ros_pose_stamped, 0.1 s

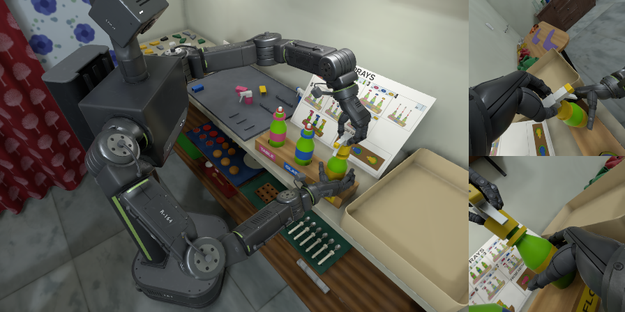R 616 40 925, 20 98 0, 98 -20 0, 80, tips 13 -7 104, 18 85 105, 3 86 105, -10 86 102, -24 86 87. L 620 41 1049, -3 -3 -100, -78 62 1, 17, tips 13 -22 105, 20 -51 105, 5 -52 105, -9 -36 47, -18 -35 42. Base. Camera 449 -578 1569, -17 68 -71, 98 20 -4
right_pose: {position: {x: 0.6163, y: 0.0404, z: 0.9247}, orientation: {x: -0.547, y: -0.448, z: -0.547, w: 0.448}}
right_gripper: {position: 0.0799}
right_thumb: {thumb_x: 0.0128, thumb_y: -0.0070, thumb_z: 0.1042}
right_index: {index_x: 0.0176, index_y: 0.0851, index_z: 0.1053}
right_middle: {middle_x: 0.0034, middle_y: 0.0860, middle_z: 0.1052}
right_ring: {ring_x: -0.0104, ring_y: 0.0859, ring_z: 0.1022}
right_little: {little_x: -0.0237, little_y: 0.0857, little_z: 0.0870}
left_pose: {position: {x: 0.6198, y: 0.0406, z: 1.0487}, orientation: {x: 0.434, y: -0.901, z: 0.004, w: 0.021}}
left_gripper: {position: 0.0169}
left_thumb: {thumb_x: 0.0125, thumb_y: -0.0219, thumb_z: 0.1045}
left_index: {index_x: 0.0204, index_y: -0.0514, index_z: 0.1055}
left_middle: {middle_x: 0.0055, middle_y: -0.0515, middle_z: 0.1054}
left_ring: {ring_x: -0.0088, ring_y: -0.0357, ring_z: 0.0469}
left_little: {little_x: -0.0184, little_y: -0.0350, little_z: 0.0424}
base: {forward: 0.0000, left: 0.0000, turn_left: 0.000}

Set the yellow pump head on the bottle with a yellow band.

right_pose: {position: {x: 0.6161, y: 0.0406, z: 0.9247}, orientation: {x: -0.547, y: -0.448, z: -0.547, w: 0.448}}
right_gripper: {position: 0.0710}
right_thumb: {thumb_x: 0.0127, thumb_y: -0.0012, thumb_z: 0.1041}
right_index: {index_x: 0.0176, index_y: 0.0804, index_z: 0.1052}
right_middle: {middle_x: 0.0034, middle_y: 0.0811, middle_z: 0.1052}
right_ring: {ring_x: -0.0104, ring_y: 0.0811, ring_z: 0.1022}
right_little: {little_x: -0.0237, little_y: 0.0836, little_z: 0.0885}
left_pose: {position: {x: 0.6194, y: 0.0411, z: 1.0503}, orientation: {x: 0.433, y: -0.901, z: 0.022, w: 0.005}}
left_gripper: {position: 0.0190}
left_thumb: {thumb_x: 0.0126, thumb_y: -0.0217, thumb_z: 0.1043}
left_index: {index_x: 0.0197, index_y: -0.0526, index_z: 0.1055}
left_middle: {middle_x: 0.0053, middle_y: -0.0523, middle_z: 0.1052}
left_ring: {ring_x: -0.0085, ring_y: -0.0354, ring_z: 0.0471}
left_little: {little_x: -0.0180, little_y: -0.0350, little_z: 0.0423}
base: {forward: 0.0000, left: 0.0001, turn_left: 0.000}
